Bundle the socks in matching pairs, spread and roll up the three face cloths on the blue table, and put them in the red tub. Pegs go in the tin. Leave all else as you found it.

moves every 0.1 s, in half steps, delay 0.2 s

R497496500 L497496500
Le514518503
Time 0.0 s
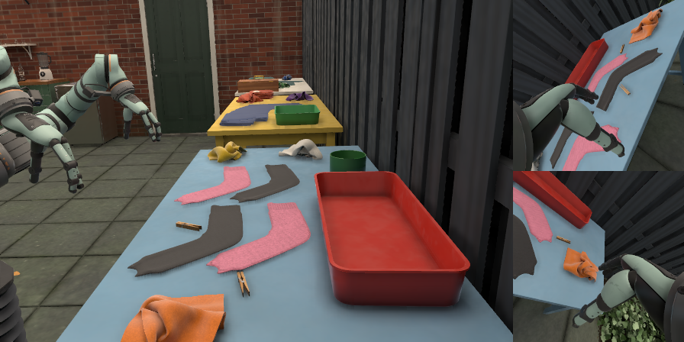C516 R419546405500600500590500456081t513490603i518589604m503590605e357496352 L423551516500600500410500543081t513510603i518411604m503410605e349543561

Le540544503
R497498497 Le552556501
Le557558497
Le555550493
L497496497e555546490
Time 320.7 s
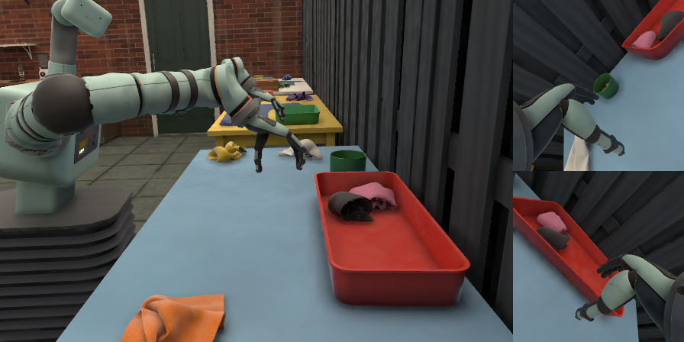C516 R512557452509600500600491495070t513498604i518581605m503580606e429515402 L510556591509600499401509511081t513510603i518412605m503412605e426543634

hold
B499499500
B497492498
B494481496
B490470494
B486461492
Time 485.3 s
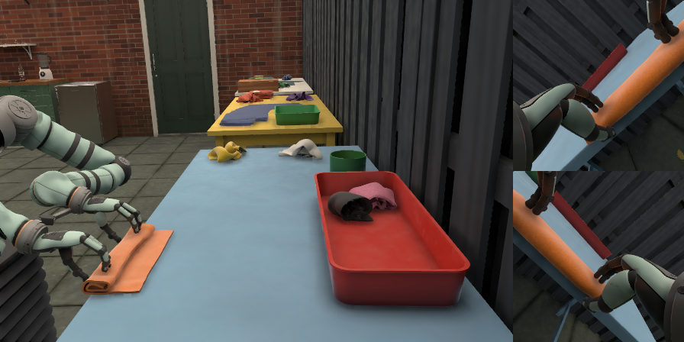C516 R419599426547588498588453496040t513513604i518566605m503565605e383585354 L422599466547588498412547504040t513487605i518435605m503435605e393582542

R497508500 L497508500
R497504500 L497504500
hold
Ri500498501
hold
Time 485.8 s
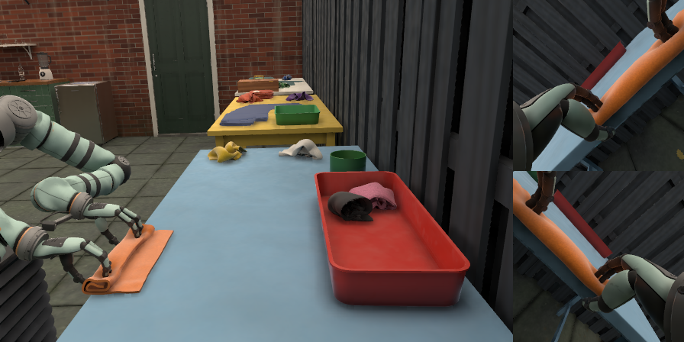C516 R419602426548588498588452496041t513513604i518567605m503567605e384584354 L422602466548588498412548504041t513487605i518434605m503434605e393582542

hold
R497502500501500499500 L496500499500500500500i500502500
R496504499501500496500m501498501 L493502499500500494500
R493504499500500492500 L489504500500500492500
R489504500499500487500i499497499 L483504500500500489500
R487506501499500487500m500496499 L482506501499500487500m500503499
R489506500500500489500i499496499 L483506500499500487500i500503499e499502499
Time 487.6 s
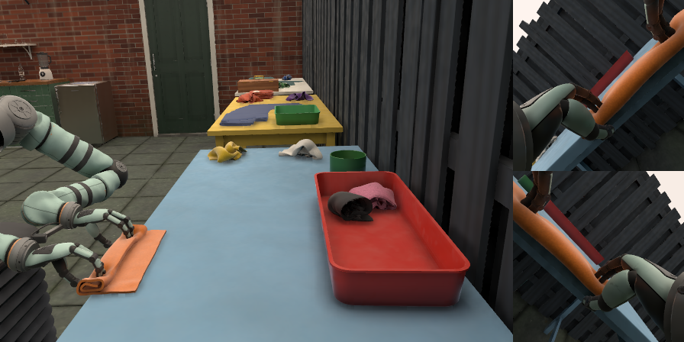C516 R416603426562579498579438496035t513518605i517564606m503566605e382586354 L418603467562579497421562504033t513482605i518437605m503436606e390584541

R503498500t500500499i500493499m500498500 L503500500t500498499i500504499m500505499
R506496500t500502498i500488499m500496500 L503500500t500494498i500508498m500509499
R506496500t501506497i500486498m500495499 L504498499t501491497i500511497m500511499
R504496499t501507498m500496500 L504498499
R503496500e508494500 L503498500
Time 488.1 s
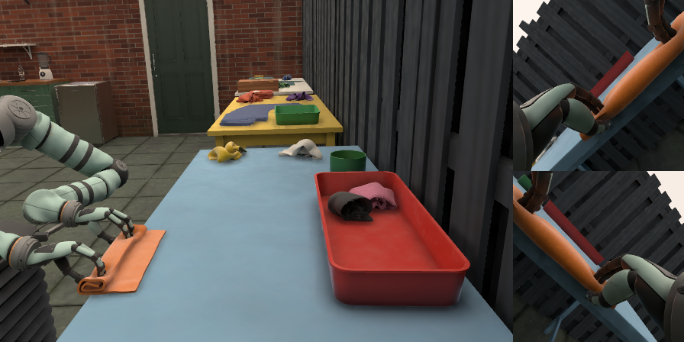C516 R418602426561579497579439496023t513526604i518560605m504563605e382585354 L419602466561579497421562504017t513472604i518443606m503442606e391584541

R503496500e510494501 L503498500
R503496500i500492499m500498500e506494500 L504498501t500493498
R504496499t500505499e503494500 L504498501
R504496499e504494499 L503498500i499507498m500505499
R504496499t500506499i499492498m500498500e504494501 L504496499t499493498
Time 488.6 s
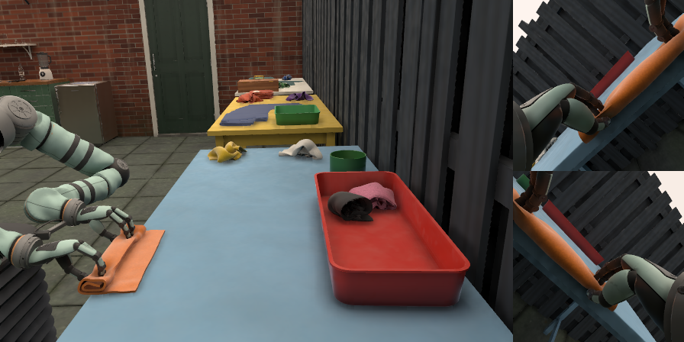C516 R419602426561579498579439496016t513529603i518555605m504560605e384584354 L421601466561579497421561504010t514470603i518447605m503446605e392583541

R506496500e504494501 L506496500
R503496500i499492498m500498500e504496501 L504496501t499493498i500507498m500504498
R500496500t500505499i500492498m500498500e503498500 Lm500504498
Rt500506498e500498500
Ri500492498m500498499 Lt499493498
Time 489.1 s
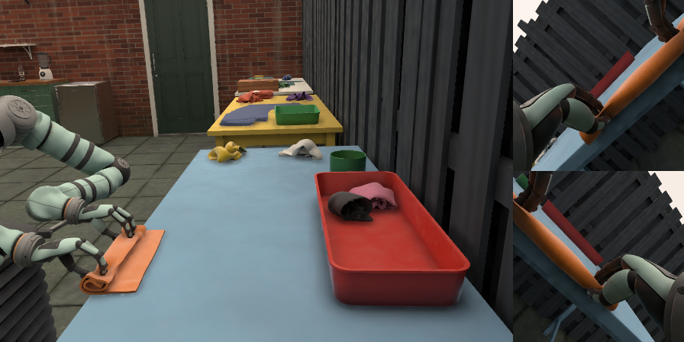C516 R420601425561579498579439496013t513531603i517553605m504558605e384583353 L422601466561579497421561504007t515468603i518449605m503448605e392582541

Rm500498499
hold
Lm501504499
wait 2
R501494499500500506500 L503494500500500506500
R504490499500500511500 L504490499501500510500
R506484500501500516500 L506486500501500516500
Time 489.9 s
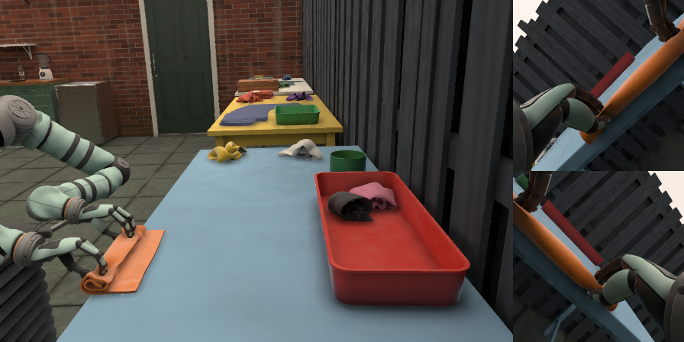C516 R420601425561579497579439496011t513531603i518553605m504557604e384583353 L422600466561580497421561504007t515468603i518449605m504448605e392582542

R508480500500502520500 L510482501500500520500i500507498
R511480500500502525500e509494506 L513480501501500527500t499493498e513486499
R514480500501500530500i499493498 L514480500501500530500m500503499
R516480499502500533500t501506498 L514480497502500533500
R514484497502500533500m500499500 L514484497502500533500i499507498m500503499
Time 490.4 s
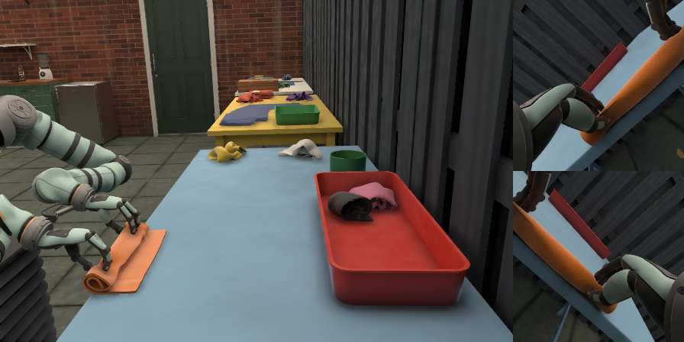C516 R422597425544590498590456495010t513531603i518551605m504556604e385583354 L424597467544590498410544504005t515468604i518450605m504450605e394581541

R513486499502500533500e514496514 L514486500502500533500t499492497e517490489
R514488500502500533500 L514488500502500533500m500503499e521484490
R517490500502500533500t501507498 L514490500502500533500
R516492499502500533500 L516492499502500533500
R514494500502500533500m500499500e528464500 L516494499503500534500
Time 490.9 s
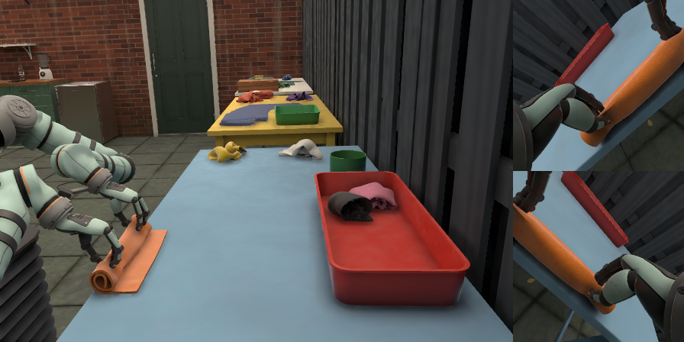C516 R426594425510600499599490495010t512531603i518551605m504556604e389582358 L428594466510599499401510505005t514468604i518451605m504451604e399578538

R514496500503500534500i500493498e534450491 L516494499503500534500
R517496497503500534500 L517496500502500533500
R518496499502500533500 L517496500502500533500
R518496499502500533500m500499500 L517496500502500533500
R518496499502500533500t502508498 L517498500500500534500
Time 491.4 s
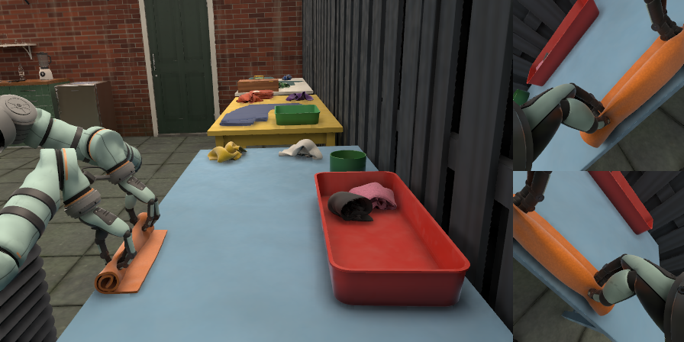C516 R430594425481598501598519495009t512531603i518550605m504555604e396573358 L432594466481598502402481505004t514468604i518451605m504451604e404572536

R518496499502500533500 L518498499502500533500
R518498499502500533500e516486518 L518498499502500533500e515486479
R518500499502500533500i499493498m500499500 L520500500502500533500e514488475
R517502500503500531500 L518500499500500531500e514486475
R518502499503500531500t502509497 L518502499500500531500e515486473
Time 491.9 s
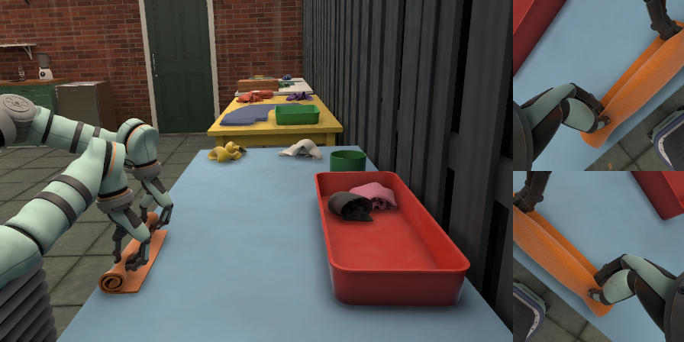C516 R435593425451587502587549495009t512531604i518550605m504554604e401566361 L437594466450587503413450504004t514468604i518452605m504452604e409565532

R518504499502500533500m500499500 L518504499502500533500e517486469
R518506499502500533500 L520506500502500533500e515486465
R518508499503500531500 L518508501501500530500
R516508499501500527500e517474531 L514506500501500527500
R513504499501500521500 L511506500501500521500e514476469
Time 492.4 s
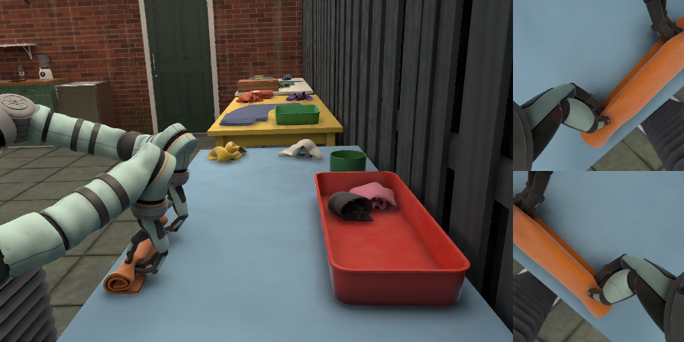C516 R440595424424564504564577497008t512531604i518550605m504554604e407560370 L442595465424564504436424503004t514468604i518452605m504452604e414559523

R508502497501500516500 L508504500501500516500
R504502499501500510500 L506500500501500510500
L500498500500500506500
R497496500499500501500 L499498501t500491497
R497496500
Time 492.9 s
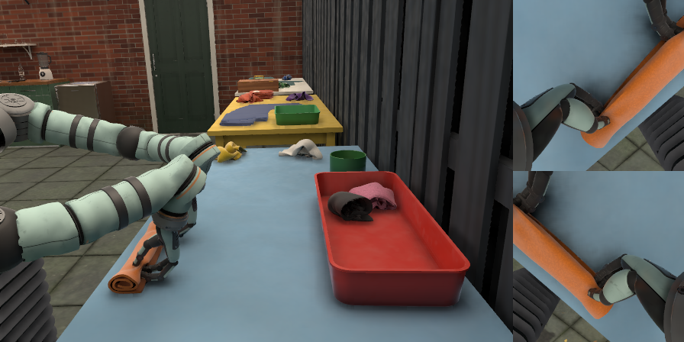C516 R443596424415553505553585498008t512531604i518550605m504554604e409556375 L445596465415553505447415503004t514468604i518452605m504452604e416555517

hold
R499498499500500497500 L497496500500500497500
R501500499500500489500t501505498i500495498 L500498500500498489500t499494498i500503499m500501500
R503500500500500480500t501498500i500500499 L503500500499498479500t499501500i500499500m500498501
R500500500499500476500t501494501i500504500m500501501 L500498500499500476500t499505500i500496500m500496501
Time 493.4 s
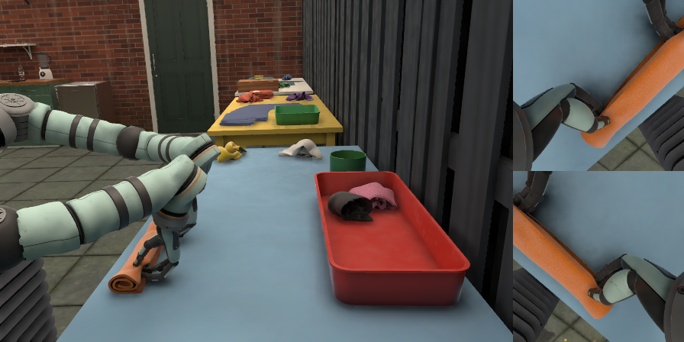C516 R443597424416554504554584497008t512531604i518550605m504554604e410556375 L445596465416554504446416503004t514468604i518452605m504452604e416555517

R499498499499500473500t501493501i500504500 L499498501499500476500
R499496499500500475500t501494501i500504501 L500498500499500476500t499506500i500495500m500496500
R500496500499500476500t500495500i500503500m500502500 L500498500500500475500i500497500e490522510
R500496500499500476500t500498500 L500498500500500475500i500498500m500497500
R500496500499500476500t500499500 L499496501499500476500t500503500i500498500m500497500
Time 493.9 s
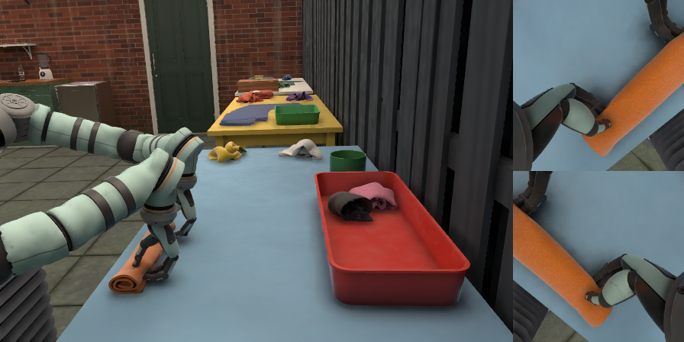C516 R444598424431572504572569497019t513523605i518555606m504554605e407560370 L446598465431572503428430503015t513474604i518446605m504447605e414559523

R497496500499500476500e487524493 L499494499499500476500
R497496500499500476500t500499500i500501500m500502500 L499496499499500476500t500502500i500497500m500498500
R499496501499500476500 L500498500499500476500i500498500
R500498500499500476500 L499498501499500476500
R499498499499500476500 L497496500499500476500
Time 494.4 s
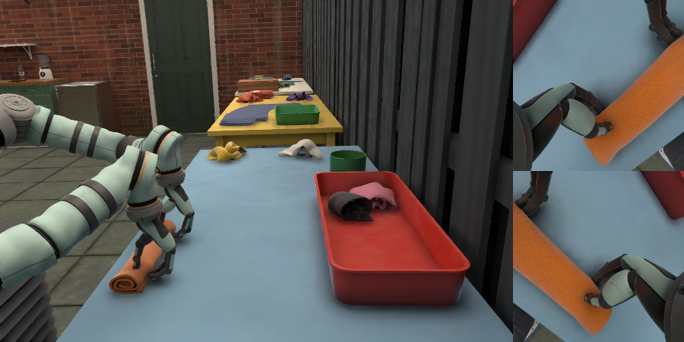C516 R445598424450586502586550496023t513521605i518557605m504557605e403565366 L447598465450586502414450504022t513478604i518443605m504443605e411564527

R497498500499500476500 L497498500500500475500e486524506
R497498500499500476500 L497500500500500475500
R497500500500500477500 L497498500500500477500t500500501
R497500500500500486500t500501500
L497498500500500497500
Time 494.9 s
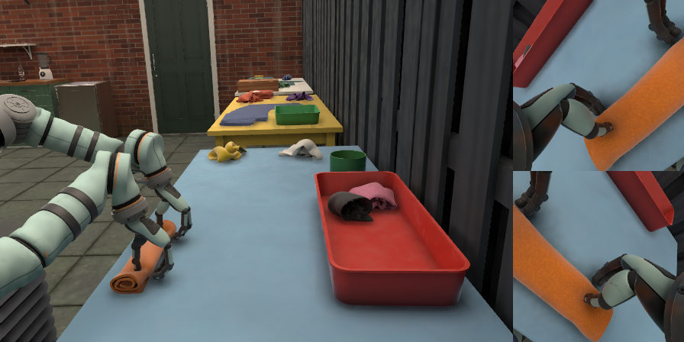C516 R446598424471596501596529495025t513520605i518557605m504558605e400570363 L448598465471596501404471504024t513479604i518442605m504443605e407570530

hold
hold
R497492500 L500494500500500497500
R497486500500500497500t500502499 L500486500
R499480501500500494500 L497480500499502496500t499500499
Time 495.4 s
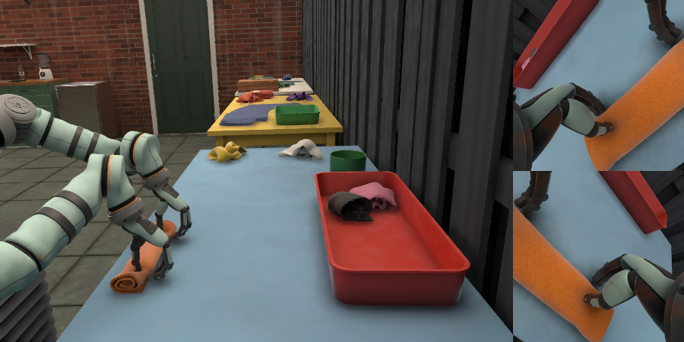C516 R446598424475597501597525495025t513520605i518557605m504558605e399572362 L448598465475597501403475504024t513479605i518442605m504443605e406571531

R497476500499500493500t500499500i500503500m500502500 L497478500499502493500t499502499i500498500m500498500
R490476501499500490500t500492500i500508500m500508500e499502499 L492478500500500489500t500508499i500493500m500492500
R483480503499500484500i500508500 L483480500499500484500t500508500i500492500
R470484501499500482500 L470484501499500482500
R459486502500500480500t500497500 L459488502500500480500
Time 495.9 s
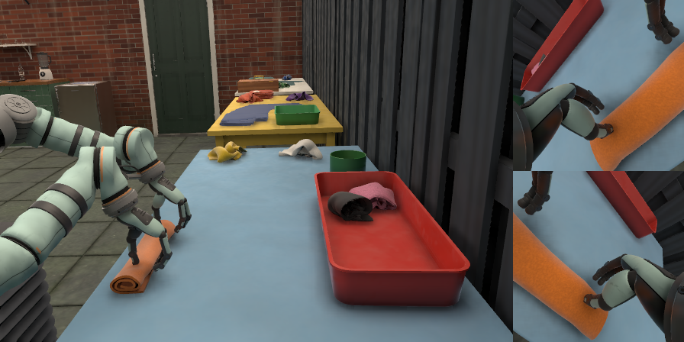C516 R445594424482598501598518495032t513518604i518562605m504563605e399570361 L448594465482598501402482505033t512483604i518438605m504438605e407569532

R458492503500500480500 L456494502500500480500m500499500
R460498503499500482500 L460496503499500482500e482520510
R467502502499500484500 L467502502500500486500
R475504500499500487500 L475504500500500489500
R480504500500500492500 L480504500500500492500
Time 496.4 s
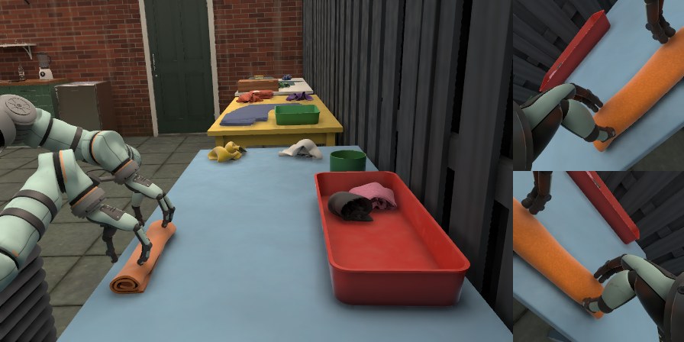C516 R436592425501600500600499495040t513513604i518566605m504566605e395573358 L438592466501600499400501505040t512487604i518434605m504435605e403572537

R486504500500500494500 L486504500500500494500
L492500500
hold
hold
R497500500 L497500500
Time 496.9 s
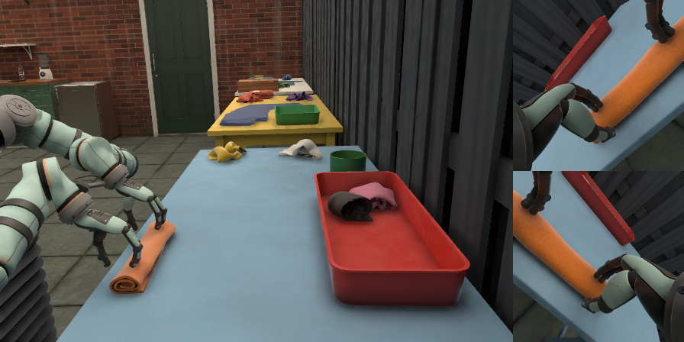C516 R433594425507600500600493495040t513513604i518566605m504566605e393576357 L435594466507600499400507505041t512487604i518434605m504434605e400575538

R497504500 L497506500
R499510501 L499510499501500499500
R499514501 L497514500
R497518500 L496516501
R494518500499500499500 L494518500
R483510500500500497500 L486512500500500497500
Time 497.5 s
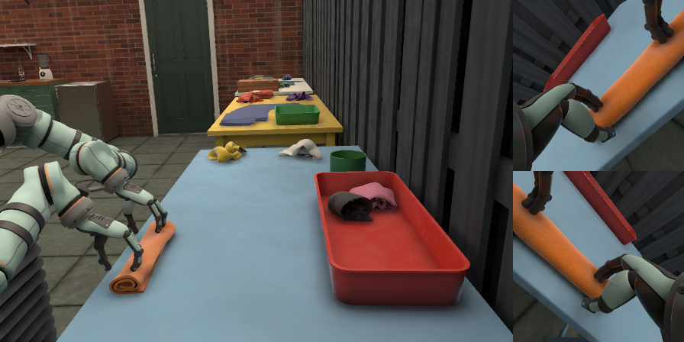C516 R433596425507600500600493495040t513513604i518566605m504566605e392577356 L435596466507600500400507505040t512487604i518434605m504435605e399577538

R473506501500500497500 L476504501499500496500i500501500
R470504501500500497500m499499500 L470502501500500497500
R470502501500500497500i499497500 L470502501501500496500m499501500
R467506502499500490500m499498500 L469506500500500489500
R467508502497500480500m500497500 L467508502499500482500i500503500m499502500
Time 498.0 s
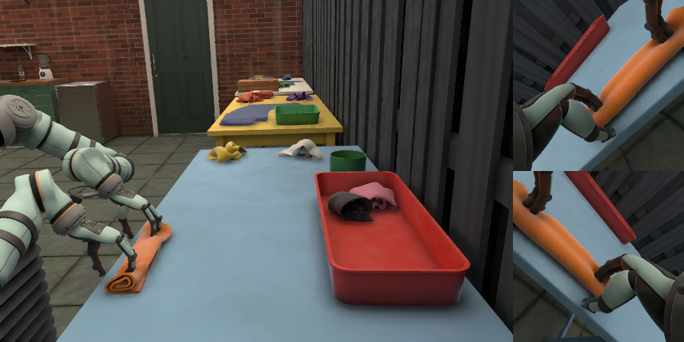C516 R429599425510599500599490495042t513513604i518568605m504567605e389580356 L431599466510599500401510505042t512487604i518433605m504433605e397579539

R467508502499500476500i500496500 L467506502499500476500
R467508502499500476500 L467508502499500476500m500503500
R473508501499502476500i500496500e489506492 L473510501499498476500i500504500e489506509
R480510500499500473500i500496500m500497501e494500492 L480510500499498473500e494500509
R483510500499500473500e494500492 L483510500500500472500m500503500
